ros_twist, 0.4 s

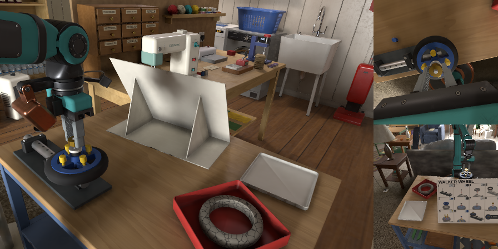R 383 247 152, 0 0 -100, 38 -92 0, 31. Camera 337 -352 488, 45 77 -45, 88 -47 7

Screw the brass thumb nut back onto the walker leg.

twist: {linear: {x: 0.000, y: 0.000, z: -0.002}, angular: {x: 0.00, y: 0.00, z: -0.48}}
gripper: {position: 0.000}
